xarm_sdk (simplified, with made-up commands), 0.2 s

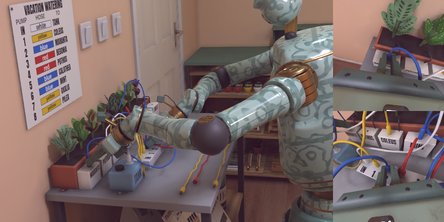R 598 83 50, 68 43 -60, 53 -85 0, 12. L 708 320 79, 79 4 -62, 5 -100 0, 12. Base. Camera 106 1557 632, 26 -92 -29, -96 -26 -6
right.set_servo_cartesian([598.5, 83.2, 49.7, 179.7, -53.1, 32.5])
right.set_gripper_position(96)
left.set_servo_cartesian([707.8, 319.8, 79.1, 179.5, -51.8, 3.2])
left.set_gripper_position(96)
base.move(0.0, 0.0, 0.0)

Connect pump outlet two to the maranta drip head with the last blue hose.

right.set_servo_cartesian([598.6, 83.5, 49.9, 179.9, -53.1, 32.4])
right.set_gripper_position(3)
left.set_servo_cartesian([707.4, 320.5, 79.3, 179.7, -51.8, 3.2])
left.set_gripper_position(2)
base.move(-0.1, 0.0, 0.0)
